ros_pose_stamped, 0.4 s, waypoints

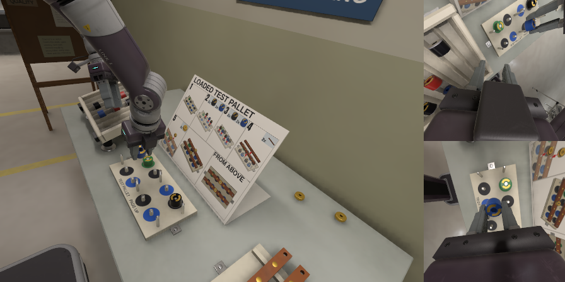R 497 -195 123, -1 34 -94, 100 1 -1, 32. L 489 7 182, -1 -51 -86, -63 -67 40, 40. Base. Camera 343 -669 514, 54 62 -57, 80 -59 11
right_pose: {position: {x: 0.4970, y: -0.1948, z: 0.1229}, orientation: {x: -0.695, y: -0.698, z: -0.117, w: 0.126}}
right_gripper: {position: 0.0318}
left_pose: {position: {x: 0.4893, y: 0.0073, z: 0.1821}, orientation: {x: 0.910, y: -0.323, z: 0.081, w: 0.249}}
left_gripper: {position: 0.0402}
base: {forward: 0.0000, left: 0.0000, turn_left: 0.000}

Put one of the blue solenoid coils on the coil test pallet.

right_pose: {position: {x: 0.5314, y: -0.2667, z: 0.0957}, orientation: {x: -0.706, y: -0.708, z: -0.020, w: 0.023}}
right_gripper: {position: 0.0221}
left_pose: {position: {x: 0.5294, y: 0.0449, z: 0.1753}, orientation: {x: 0.812, y: -0.560, z: 0.133, w: 0.098}}
base: {forward: 0.0003, left: 0.0002, turn_left: -0.001}
